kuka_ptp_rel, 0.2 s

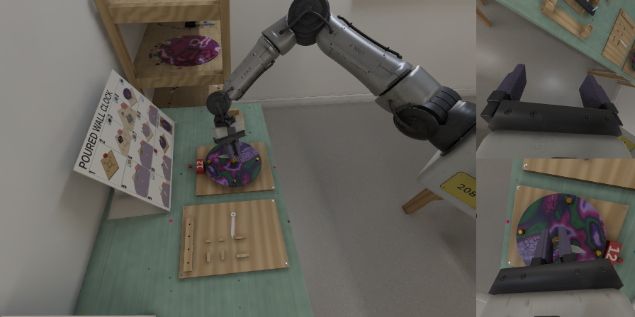R joints -13 112 -30 90 -20 58 -116, 360 -579 82, 13 56 -82, 97 -23 -1, 14. L joints 70 52 -44 128 81 -89 -129, 467 191 274, 43 -39 -81, -35 -90 25, 94. Torso joints 339. Base. Camera 659 -209 659, -40 -47 -79, -76 64 1

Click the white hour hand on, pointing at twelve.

R: PTP_REL {A1 -0.23, A2 -0.95, A3 0.09, A4 -0.12, A5 -0.56, A6 -0.76, A7 -0.41}
R: GRIP(0.0)
